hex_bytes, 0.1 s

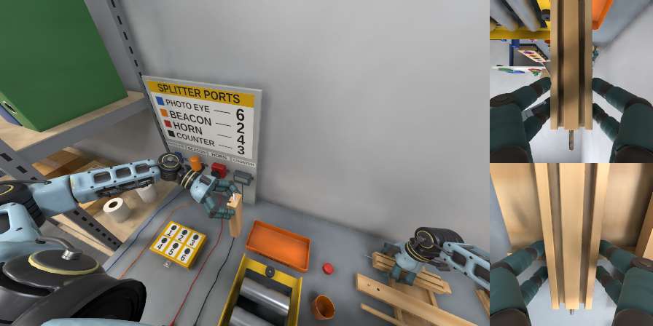R 526 675 194, 0 100 0, -41 0 -91, 56, tips 19 -36 131, 19 36 131, -19 36 131, -19 -36 131. L -37 425 285, 85 42 -33, 36 0 93, 42, tips 19 29 130, 19 -29 131, -19 -29 131, -19 29 131. Base. Head 22 41. Camera 699, 0 66 75, 100 0 0

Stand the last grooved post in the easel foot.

7A780980C7FC8037A97EC8008008008008008008008008008008008008038027FD800800800C39800800800800800800800800800800800800800800800800800
